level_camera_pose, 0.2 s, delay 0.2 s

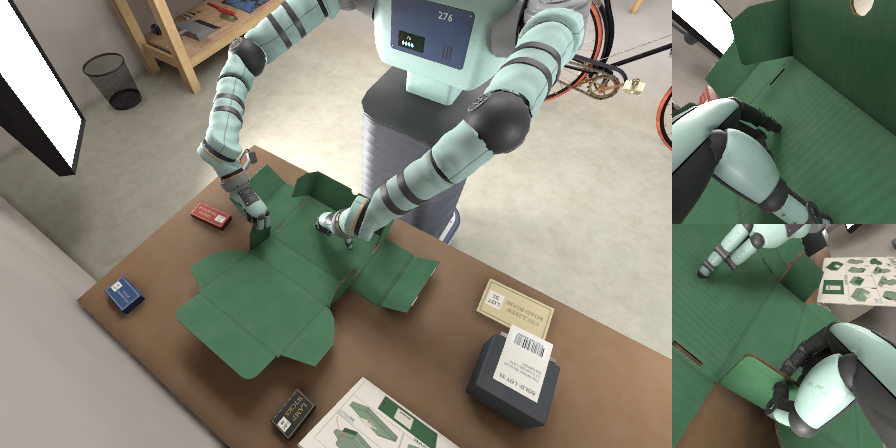R -216 695 461, -12 98 -18, 71 -4 -70, 0, tips 13 31 90, 16 43 91, 5 37 56. L -42 750 469, 0 100 1, 81 1 -59, 62, tips 13 12 102, 13 -88 104, 5 -37 62. Base. Camera 761, -4 83 56, 100 5 0
R446674365488598482571496430000t500500500i500500500m500500500 L489688367500600501581501441062t500500500i500500500m500500500 B500500500

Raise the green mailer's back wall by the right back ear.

R453676373485597479576498435000t504516490i503486489m500500497 L490691367500600501581501441048t500492502i501515503
